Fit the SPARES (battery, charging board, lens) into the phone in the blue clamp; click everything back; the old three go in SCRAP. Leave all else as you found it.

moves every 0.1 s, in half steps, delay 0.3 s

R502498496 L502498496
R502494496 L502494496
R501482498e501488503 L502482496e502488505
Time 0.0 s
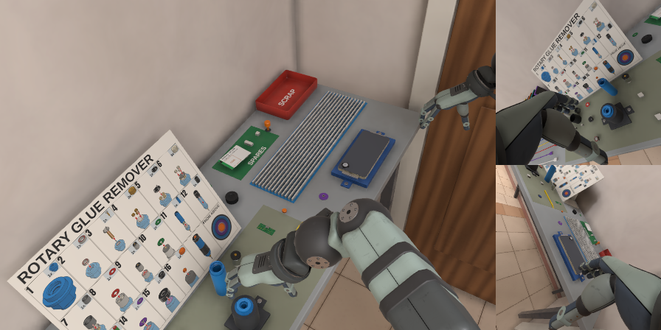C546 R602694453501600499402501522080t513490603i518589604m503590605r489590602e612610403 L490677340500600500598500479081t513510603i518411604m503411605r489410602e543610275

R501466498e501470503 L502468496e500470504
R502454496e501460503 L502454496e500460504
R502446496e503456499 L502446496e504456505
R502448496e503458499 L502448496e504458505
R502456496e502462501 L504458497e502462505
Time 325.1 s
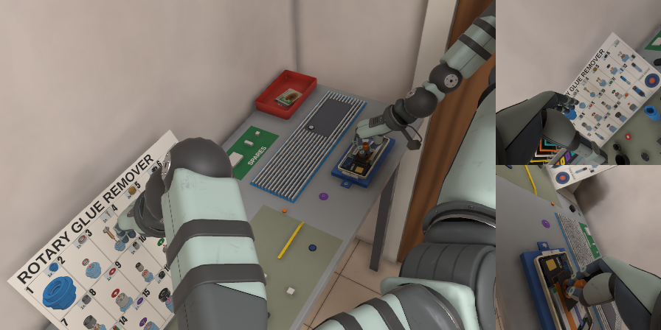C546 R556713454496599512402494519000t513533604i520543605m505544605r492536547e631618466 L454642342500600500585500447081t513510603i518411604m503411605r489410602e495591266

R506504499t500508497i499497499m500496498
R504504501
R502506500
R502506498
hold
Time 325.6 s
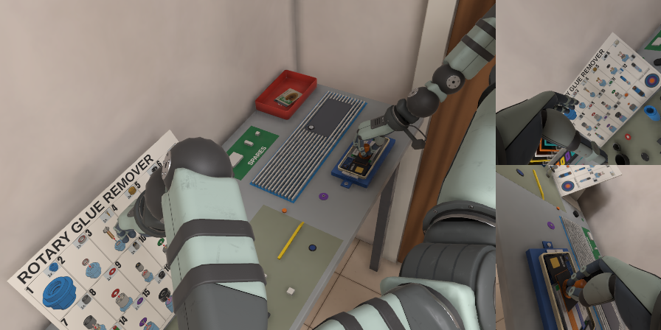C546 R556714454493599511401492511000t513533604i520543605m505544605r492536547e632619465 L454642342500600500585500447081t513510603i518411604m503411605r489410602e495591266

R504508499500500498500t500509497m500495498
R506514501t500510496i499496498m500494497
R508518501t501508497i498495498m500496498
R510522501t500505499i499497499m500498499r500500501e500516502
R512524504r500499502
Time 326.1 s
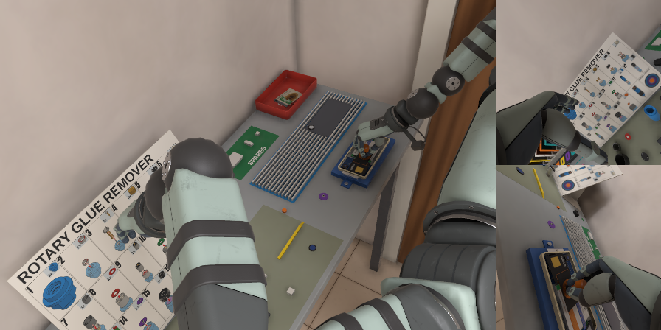C546 R556715454493599511401491511000t513533604i520543605m505544605r492536547e633620465 L454642342500600500585500447081t513510603i518411604m503411605r489410602e495591266

R514526504r500499503
Rt501507498i499497499m500497499
hold
Rt501509497i499496498m500496498r500500499
Rt502510496i499495498r500501499
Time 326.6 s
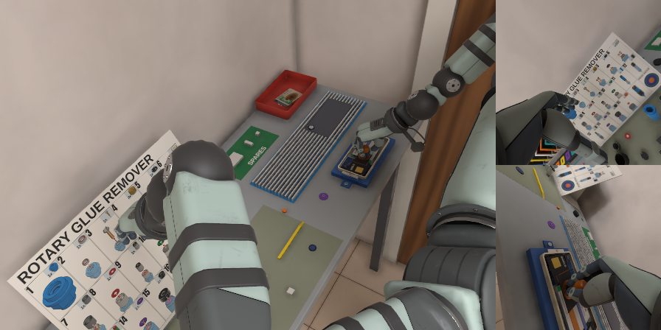C546 R556715454491599512401490511000t512532604i520543605m505544604r492535549e633622465 L454642341500600500585500447081t513510603i518411604m503411605r489410602e494591267

Rt502512496m500495498r500501498
Rt501509498i499496499m500497499
R516528504t501506499i499498500m500498500r499500500
R515530506
R515532506i499498499m500498499r500499502
hold
R517534507
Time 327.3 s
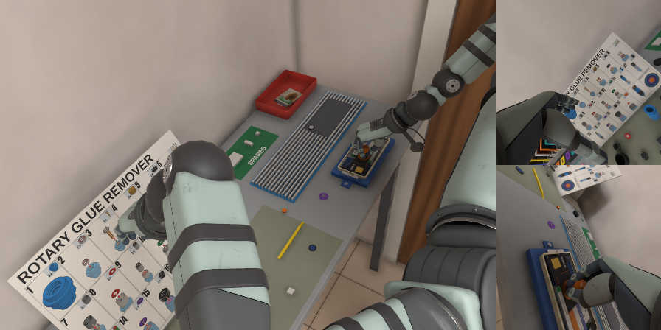C546 R555715454491599512401490511000t512532604i520542605m505544604r492536548e633622465 L454642341500600500585500447081t513510603i518411604m503411605r489410602e494591267

hold
hold
R513522506e493494505
R512512504e496490501
R510504501e490484503 Le502496500
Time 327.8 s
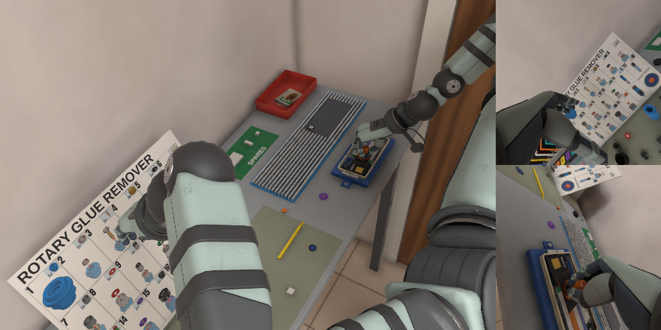C546 R555715454491599512401490511000t512532604i520543605m505544604r492535550e633622465 L455642341500600500585500447081t513510603i518411604m503411605r489410602e494591267

R510498501t501507498m500497499e489478505
R508498501i499495498m500496499e492488503
Rt500508497i498494498m500495498r500500499
Rr500501498
R504502499i498495498
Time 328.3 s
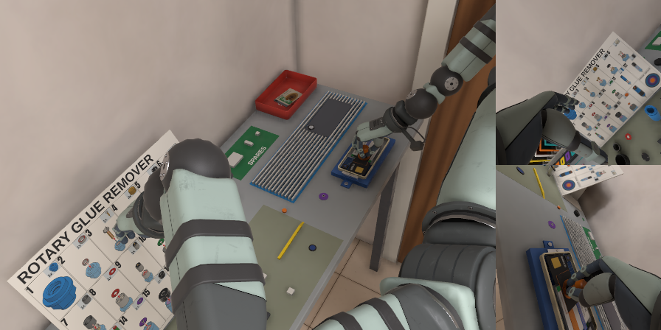C546 R556715454493599511401492511000t513533604i520544605m505545604r492535550e631619465 L453642342500600500585500447081t513510603i518411604m503411605r489410602e495591267

R504508499r500501498
R506514501
R508520501t500511497i499495498
R510526503t501512496i498494498m499495498
R512530504t502513496
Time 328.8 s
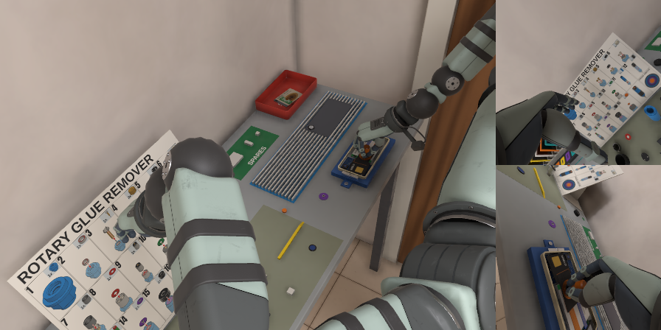C546 R556715454493599511401492511000t513532604i520543605m505544605r491536548e631619466 L454642342500600500585500447081t513510603i518411604m503411605r489410602e495590266

R511532506
Rt502512496i499495498
R513534508t502513495
hold
hold
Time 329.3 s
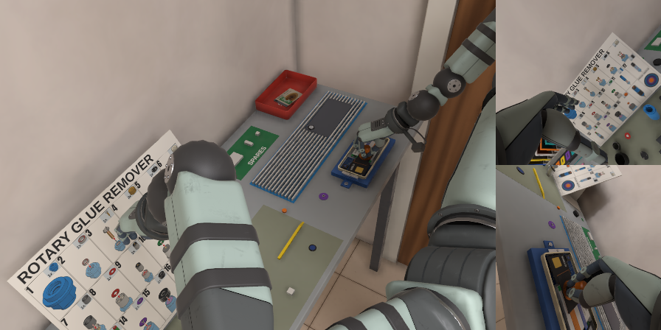C546 R556715454491599512401490511000t511531604i519542605m504543604r491536547e631621466 L455642341500600500585500447081t513510603i518411604m503411605r489410602e495590267

Rt502512497
Rt503514496i499495498
R513530508498500498500
R516516504501500510500e523516493
R516502502503500523500e539522483 Le500498502
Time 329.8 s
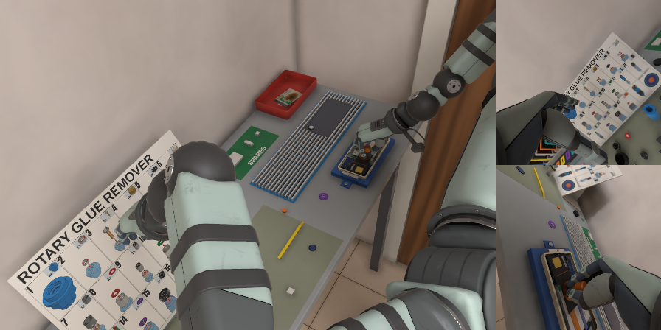C546 R556715454492599512401490511000t511531603i519541605m504543603r491536547e631621466 L455642341500600500585500447081t513510603i518411604m503411605r489410602e495591267

R514500500506498529500
R512502498508498531500t502511497
R517504496507500533500t501505499i499497499m501497499e572566452
R519506497508500531500r500499502e564566447
R512510498505500519500
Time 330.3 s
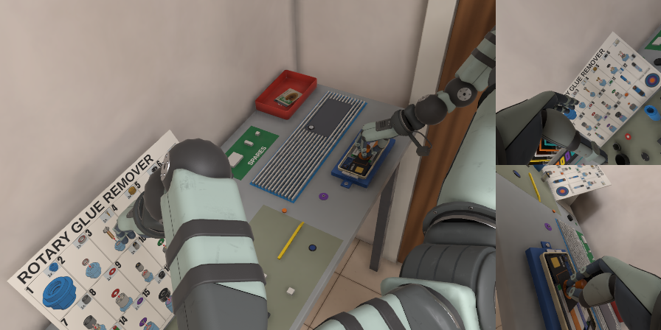C546 R556715454477596514404476511000t513533603i520542605m504544605r491536547e638625463 L453642342500600500585500447081t513510603i518411604m503411605r489410602e495591267

R508516501
R506522503t500505498i498495498r500500501
R508526503t500506498m500494497
R508528503t500503499i498495498m500495498
Ri498495498r500500501
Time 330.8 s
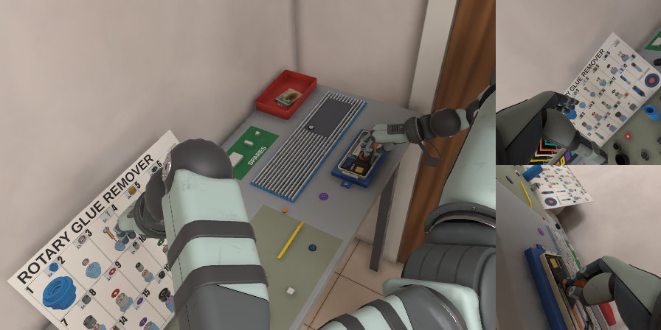C546 R557715454457588519411455509000t513534603i521544606m505546606r492535549e650637454 L454642342500600500585500447081t513510603i518411604m503411605r489410602e495590267

hold
hold
Rt500504499i497493498m499493497
Rt500505498i497493497r500500499
Rt501506498i497492497m499492497
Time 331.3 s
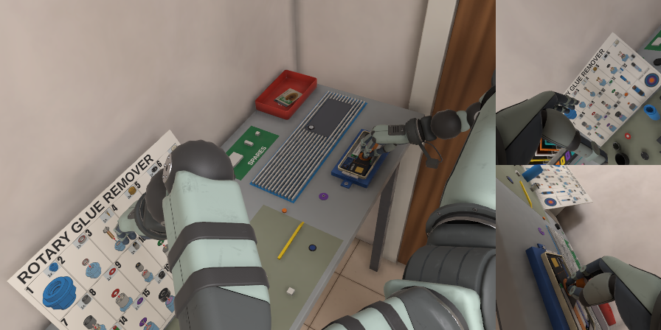C546 R558715454456588519412454509000t513535603i521546606m506548606r491535550e651639452 L454642341500600500585500447081t513510603i518411604m503411605r489410602e495590267

Rt501502500i498494498m500494498
hold
R505516505
R501506504
R502498502t500503499i498493497m500493497r500500501
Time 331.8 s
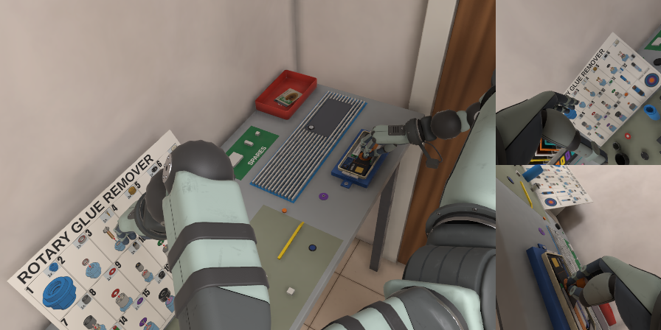C546 R558715454456588519412454509000t513536603i521546606m504548606r491535549e651639453 L454642341500600500585500447081t513510603i518411604m503411605r489410602e495590267

R500490500
R500488500t500505498i498493498
R502486498500500500500t500507498m500495498r500500499
R498482498498500488500t500508497r500501498
R492480497494500475500i499495498
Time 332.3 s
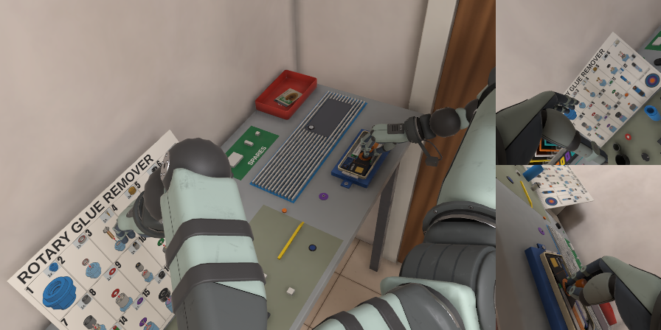C546 R557714454458589518411456509000t513534604i520544605m505546605r491535550e649635455 L453642342500600500585500447081t513510603i518411604m503411605r489410602e495590267

R488482498492500471500r500501498
R488482500492500469500
R492482499493500467500
R496486497494500469500
R498492500497500481500
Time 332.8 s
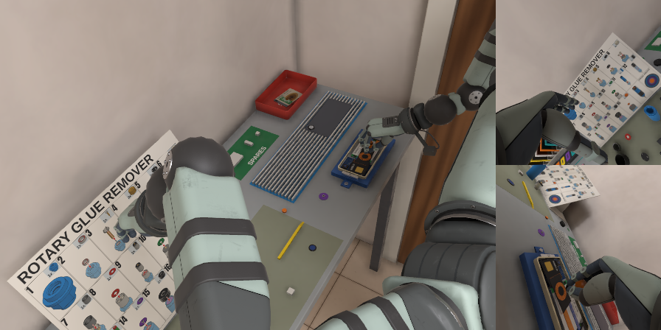C546 R557711454473595515405471511000t513534604i520543606m505545606r491536548e629618466 L454642342500600500585500447081t513510603i518411604m503411605r489410602e495590267

hold
hold
hold
hold
R497498510500506500500
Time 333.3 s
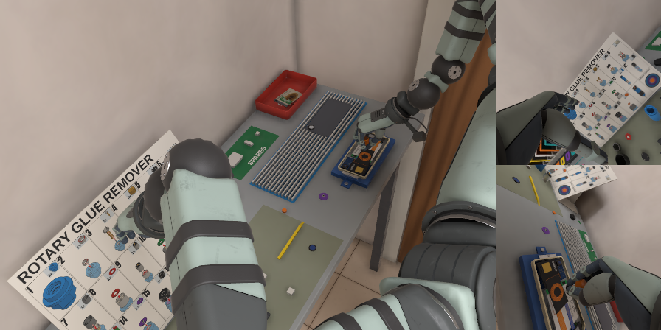C546 R556708454493599511401492512000t513534604i520544606m505545606r491536547e611602467 L454642342500600500585500447081t513510603i518411604m503411605r489410602e495590266

R491498523498514500500
R484498540496518499500
R480500556496518499500
R476500569498516500500
R472500579498516500500
